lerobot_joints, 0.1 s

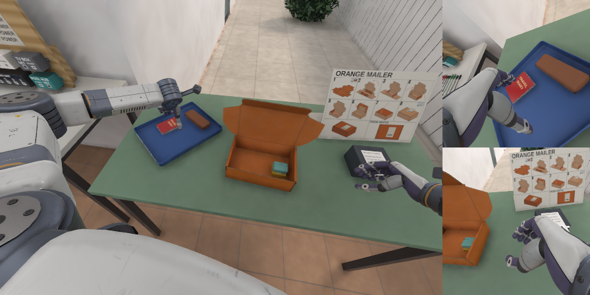R joints 69 76 -88 113 74 -23 59, 530 -242 942, 4 64 -77, 100 -6 0, 39, tips 15 20 124, 21 74 125, 4 74 125, -12 75 122, -27 77 109. L joints 71 65 -86 95 43 -76 91, 579 448 888, 0 -1 -100, -63 -78 1, 96, tips 15 11 123, 21 -105 125, 4 -105 126, -13 -106 122, -28 -103 103. Torso joints 704. Base. Head 24 51. Camera 120 31 1410, 58 25 -77, 40 -92 0
{"right_j1.pos": 69.0, "right_j2.pos": 76.0, "right_j3.pos": -88.0, "right_j4.pos": 113.4, "right_j5.pos": 73.7, "right_j6.pos": -23.1, "right_j7.pos": 59.3, "right_grip.pos": 41, "right_thumb_x.pos": 15.0, "right_thumb_y.pos": 19.7, "right_thumb_z.pos": 123.9, "right_index_x.pos": 20.9, "right_index_y.pos": 73.8, "right_index_z.pos": 125.4, "right_middle_x.pos": 4.5, "right_middle_y.pos": 74.1, "right_middle_z.pos": 125.2, "right_ring_x.pos": -12.3, "right_ring_y.pos": 75.1, "right_ring_z.pos": 121.9, "right_little_x.pos": -27.4, "right_little_y.pos": 77.0, "right_little_z.pos": 108.9, "left_j1.pos": 71.2, "left_j2.pos": 64.7, "left_j3.pos": -85.7, "left_j4.pos": 95.3, "left_j5.pos": 43.3, "left_j6.pos": -75.9, "left_j7.pos": 91.4, "left_grip.pos": 100, "left_thumb_x.pos": 14.6, "left_thumb_y.pos": 11.4, "left_thumb_z.pos": 123.1, "left_index_x.pos": 20.9, "left_index_y.pos": -104.6, "left_index_z.pos": 124.6, "left_middle_x.pos": 3.6, "left_middle_y.pos": -104.9, "left_middle_z.pos": 125.5, "left_ring_x.pos": -12.8, "left_ring_y.pos": -105.6, "left_ring_z.pos": 121.9, "left_little_x.pos": -28.1, "left_little_y.pos": -103.3, "left_little_z.pos": 102.8, "t1.pos": 703.8, "forward.pos": 0.0, "left.pos": 0.0, "turn_left.pos": 0.0, "pan.pos": 23.6, "tilt.pos": 50.6}

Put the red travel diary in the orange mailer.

{"right_j1.pos": 69.0, "right_j2.pos": 76.0, "right_j3.pos": -88.0, "right_j4.pos": 113.4, "right_j5.pos": 73.9, "right_j6.pos": -23.2, "right_j7.pos": 59.2, "right_grip.pos": 41, "right_thumb_x.pos": 15.2, "right_thumb_y.pos": 19.9, "right_thumb_z.pos": 124.1, "right_index_x.pos": 20.9, "right_index_y.pos": 73.7, "right_index_z.pos": 125.6, "right_middle_x.pos": 4.4, "right_middle_y.pos": 74.0, "right_middle_z.pos": 124.8, "right_ring_x.pos": -12.4, "right_ring_y.pos": 75.6, "right_ring_z.pos": 121.9, "right_little_x.pos": -27.5, "right_little_y.pos": 77.5, "right_little_z.pos": 108.9, "left_j1.pos": 72.0, "left_j2.pos": 62.1, "left_j3.pos": -85.9, "left_j4.pos": 83.1, "left_j5.pos": 44.7, "left_j6.pos": -73.1, "left_j7.pos": 89.0, "left_grip.pos": 100, "left_thumb_x.pos": 14.7, "left_thumb_y.pos": 11.5, "left_thumb_z.pos": 123.1, "left_index_x.pos": 20.9, "left_index_y.pos": -105.3, "left_index_z.pos": 124.4, "left_middle_x.pos": 3.7, "left_middle_y.pos": -104.2, "left_middle_z.pos": 125.5, "left_ring_x.pos": -12.7, "left_ring_y.pos": -105.6, "left_ring_z.pos": 121.9, "left_little_x.pos": -28.0, "left_little_y.pos": -103.4, "left_little_z.pos": 102.7, "t1.pos": 703.0, "forward.pos": 0.1, "left.pos": -0.2, "turn_left.pos": 0.0, "pan.pos": 23.6, "tilt.pos": 50.6}
